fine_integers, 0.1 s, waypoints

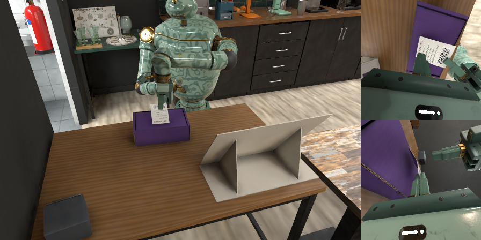R 562 95 133, 97 18 -16, 14 11 98, 0. L 639 141 172, 7 -7 -100, -81 -59 -1, 0. Base. Camera 1455 667 739, -74 -39 -55, -46 89 -1
56180,9461,13265,11443,15071,12010,29,63917,14107,17233,27698,-14082,1431,0,0,0,0

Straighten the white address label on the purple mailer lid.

55967,9289,10961,11550,15011,11930,0,63328,14005,12148,27685,-14066,1434,0,-12,-4,0
